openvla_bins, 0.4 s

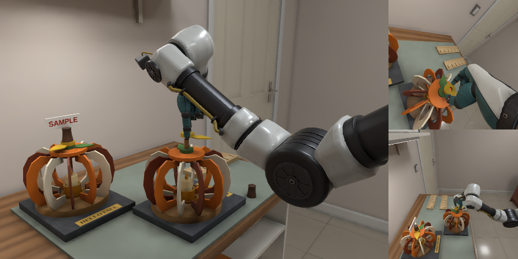R -16 2 753, -1 97 25, 6 -25 97, 16, tips 15 24 124, 15 68 126, 7 44 65, -10 42 58, -21 41 53. Base. Camera 422, 1 -97 -25

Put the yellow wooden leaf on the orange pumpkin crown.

128 129 129 128 132 129 3 128 128 128 128 128 128 128 128 128 128 128 128 128 128 128 128 128 128
